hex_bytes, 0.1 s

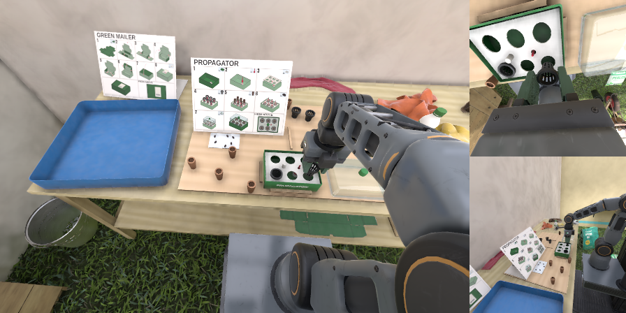R 215 449 297, 0 100 0, 100 0 -7, 36. Base. Camera 553, 0 81 59, 100 0 0

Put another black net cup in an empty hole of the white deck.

7FE800875800800800A4E800800800
